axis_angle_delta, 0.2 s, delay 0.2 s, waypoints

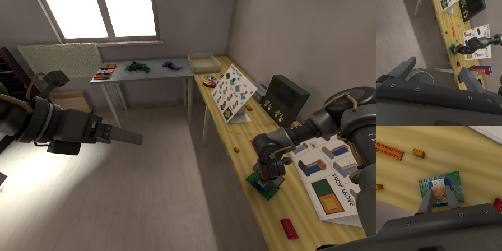R 400 -431 56, 19 -39 -90, -90 -43 0, 30. L 381 99 450, 30 -60 -74, -51 -76 41, 110. Base. Camera 131 -15 698, 73 -13 -67, -18 -98 0

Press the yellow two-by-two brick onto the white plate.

right position: 0.0 -0.1 -1.0; rotation: 0.43 0.90 -0.11 0.3; gripper: 0.0
left position: 0.1 0.0 -0.1; rotation: 0.50 0.87 0.02 0.1
base: 0.0 0.0 0.0
